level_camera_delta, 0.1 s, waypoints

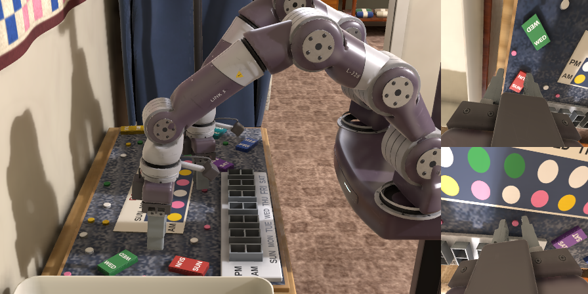R -46 642 1174, 0 100 0, -27 0 96, 28. L -114 576 848, -9 100 -1, 0 1 100, 40. Base. Camera 1466, 0 43 90, 100 0 0

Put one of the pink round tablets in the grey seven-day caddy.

R504515500 L500500500 B500500500
